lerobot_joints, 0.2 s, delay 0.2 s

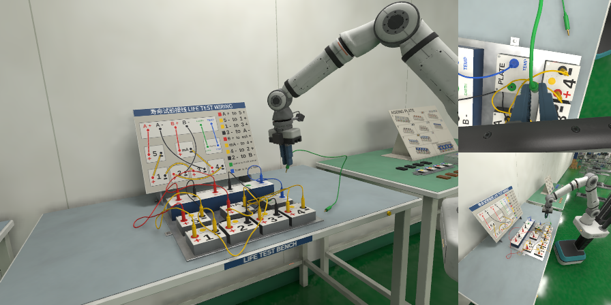R joints -1 31 92 -7 60 112, 618 -10 195, -5 -11 -99, -96 29 1, 10. Torso joints 512. Base. Camera 225 874 421, 58 -79 -19, -81 -58 -7
{"j1.pos": -1.4, "j2.pos": 30.8, "j3.pos": 92.1, "j4.pos": -7.2, "j5.pos": 60.1, "j6.pos": 112.1, "grip.pos": 9, "t1.pos": 511.6, "forward.pos": 0.0, "left.pos": 0.0, "turn_left.pos": 0.0}

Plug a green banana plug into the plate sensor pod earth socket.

{"j1.pos": -10.8, "j2.pos": 45.8, "j3.pos": 72.9, "j4.pos": -28.3, "j5.pos": 75.4, "j6.pos": 122.1, "grip.pos": 0, "t1.pos": 511.6, "forward.pos": 0.1, "left.pos": 0.0, "turn_left.pos": 0.0}
